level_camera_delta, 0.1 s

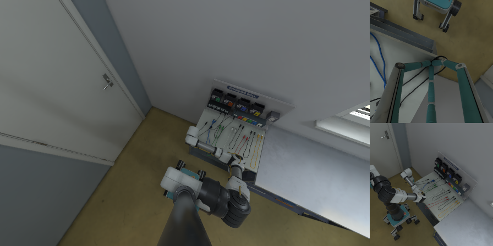R 71 1160 345, 4 100 6, -84 1 54, 4, tips 0 -9 200, 8 3 199, -7 4 199. Base. Camera 1932, 0 91 42, 100 0 0

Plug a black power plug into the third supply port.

R498504499500500501502t500502499i505503502m500500500 B500500500
